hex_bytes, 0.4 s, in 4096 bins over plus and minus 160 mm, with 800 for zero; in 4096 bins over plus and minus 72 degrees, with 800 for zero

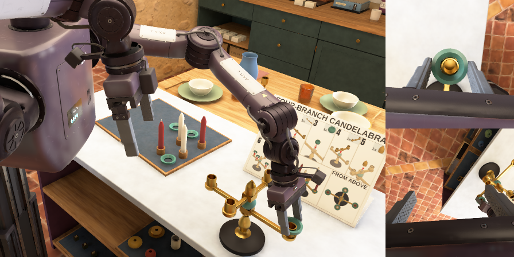R -72 371 589, 19 98 -3, 13 0 99, 110. L 296 707 713, 26 94 -22, -66 0 -75, 56. Base. Camera 866, 3 52 85, 100 -6 0

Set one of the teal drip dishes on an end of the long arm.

8008008008008008000007DA7FB878800800800950800800800
